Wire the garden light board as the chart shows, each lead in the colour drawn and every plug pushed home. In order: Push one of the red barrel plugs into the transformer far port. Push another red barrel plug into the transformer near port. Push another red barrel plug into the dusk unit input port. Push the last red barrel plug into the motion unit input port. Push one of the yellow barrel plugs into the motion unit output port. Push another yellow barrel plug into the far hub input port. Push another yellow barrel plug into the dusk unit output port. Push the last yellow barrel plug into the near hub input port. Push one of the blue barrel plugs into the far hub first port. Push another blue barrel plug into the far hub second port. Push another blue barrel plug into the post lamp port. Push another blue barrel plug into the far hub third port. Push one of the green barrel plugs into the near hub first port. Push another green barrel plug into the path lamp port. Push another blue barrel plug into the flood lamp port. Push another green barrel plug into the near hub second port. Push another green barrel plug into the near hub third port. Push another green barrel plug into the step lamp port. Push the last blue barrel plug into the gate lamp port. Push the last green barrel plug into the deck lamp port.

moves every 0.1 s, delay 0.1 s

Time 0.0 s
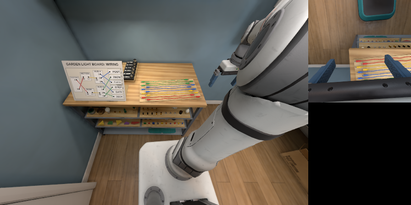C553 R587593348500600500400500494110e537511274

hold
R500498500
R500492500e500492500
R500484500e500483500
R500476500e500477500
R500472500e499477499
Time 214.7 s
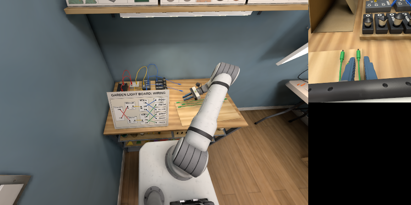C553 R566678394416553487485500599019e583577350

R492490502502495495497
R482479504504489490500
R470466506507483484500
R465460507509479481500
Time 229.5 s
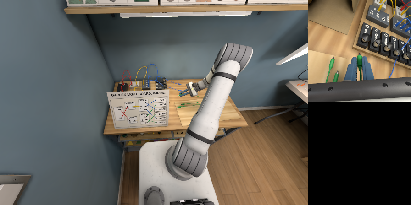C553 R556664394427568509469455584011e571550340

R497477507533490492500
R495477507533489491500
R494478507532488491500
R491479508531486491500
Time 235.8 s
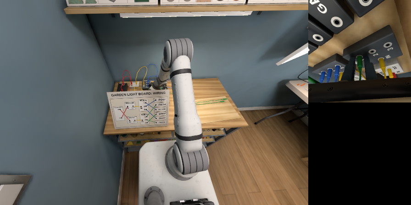C553 R488677414453584527450500413019e522550348

R507483496500500499500
R516471493499499497500
R526462492497497492500
R534461493494494488500
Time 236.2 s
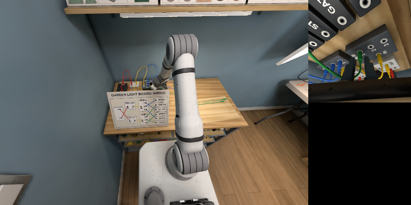C553 R494667412457587525452501412019e525542342

R537467496492492483500
R539476499491492479500
R541483501490492475500
R547489501490491472500
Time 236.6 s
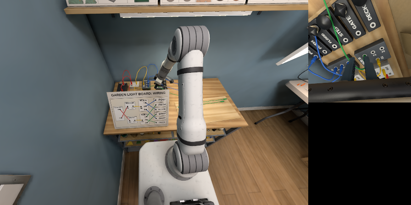C553 R507657411475596512461502408019e527537337

R552496502490490470500
R555502502491490469500
R555509503492490468500
R554514503493490467500
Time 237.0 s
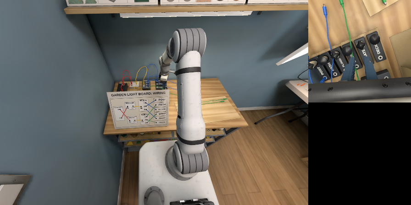C553 R528655411514599498474502403019e527539339

R554521504494490467500
R553529504494491468500
R548535504495492470500
R539538503497493474500
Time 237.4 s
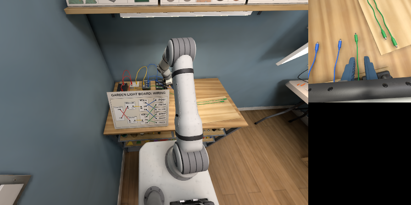C553 R551666412558581494489500401019e524553351

R528535502498495480500
R518528501499497487500
R510519501499498492500
hold
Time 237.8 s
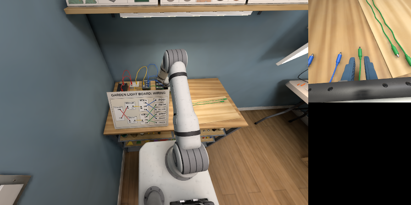C553 R560677413573568495494500400019e523564357

hold
hold
R500500499
R501502499
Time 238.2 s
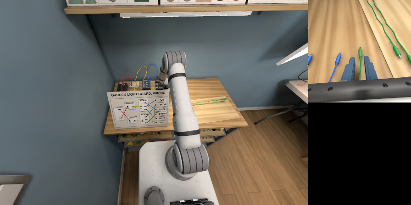C553 R560678413574567496495500400019e523566359

R509508499501501500500
R518515498
R521518498500502501500
R519517498500502501500
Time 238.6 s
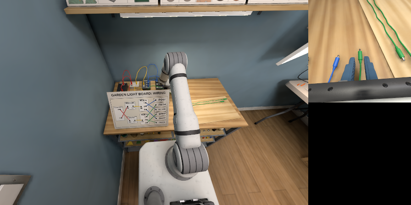C553 R564682413574567495494500400019e524568360

R513513498
R509512498
R506510499
R504509500
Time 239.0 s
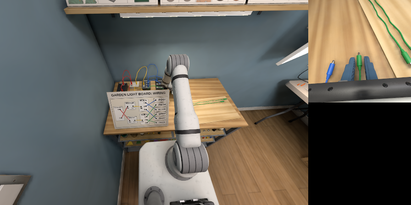C553 R569688412574567494492500400019e528572362

R503506500
hold
hold
R501502499500500500481
hold
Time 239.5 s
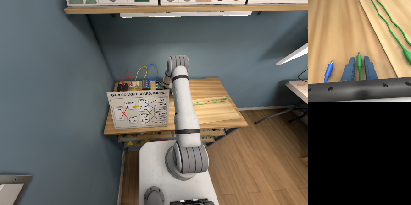C553 R570689412574567494492500400020e529574363

hold
R501502500
hold
hold
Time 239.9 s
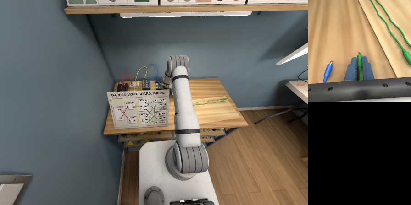C553 R570689412574567494492500400011e529574363

hold
hold
R499487500501500507500
R497471500502501514500
R493452498503503523500
